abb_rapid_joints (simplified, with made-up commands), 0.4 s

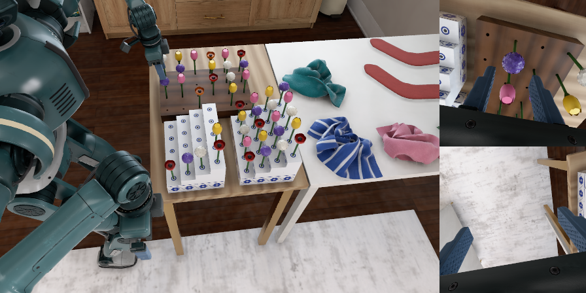R joints -7 98 26 125 -72 100 -141, 315 -363 319, 0 0 -100, 0 100 0, 110. L joints 94 68 -100 137 -102 81 -109, 340 235 184, 14 -1 -99, -1 100 -1, 44. Torso joints 401. Base. Camera 418 -599 945, 9 55 -83, 99 -11 3
T_ROB_R: MoveAbsJ [-7.5,98.2,26.4,125.2,-72.3,100.3,-140.8], v10, fine, tool0;
T_ROB_R: g_MoveTo 110.0;
T_ROB_L: MoveAbsJ [93.7,67.6,-100.4,136.9,-101.8,81.1,-109.1], v10, fine, tool0;
T_ROB_L: g_MoveTo 44.5;
Set_torso [401.4];
Set_base [0.0,0.0,0.0];

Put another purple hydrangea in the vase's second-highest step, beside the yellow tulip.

T_ROB_R: MoveAbsJ [-7.5,98.3,26.4,125.2,-72.2,100.2,-140.8], v10, fine, tool0;
T_ROB_L: MoveAbsJ [90.8,67.3,-101.9,136.3,-105.6,79.1,-108.2], v30, fine, tool0;
Set_base [0.0,0.2,0.0];
